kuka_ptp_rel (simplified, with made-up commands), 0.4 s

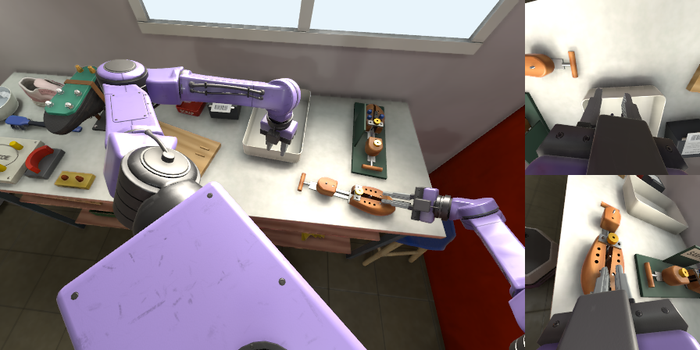R joints 73 14 71 40 138 79 8, 567 -12 58, -24 80 -55, 63 56 54, 13. L joints 52 81 115 123 -72 -99 -86, 400 328 125, 1 0 -100, -37 93 0, 37. Torso joints 823. Base. Head 48 61. Camera 90 49 701, 32 36 -88, 75 -66 0

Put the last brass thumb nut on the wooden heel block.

R: PTP_REL {A1 -0.08, A2 -0.10, A3 0.00, A4 -0.18, A5 -0.01, A6 0.05, A7 -0.08}
R: GRIP(13.9)
L: PTP_REL {A1 -0.79, A2 16.47, A3 -3.72, A4 -0.33, A5 1.83, A6 12.19, A7 -11.00}
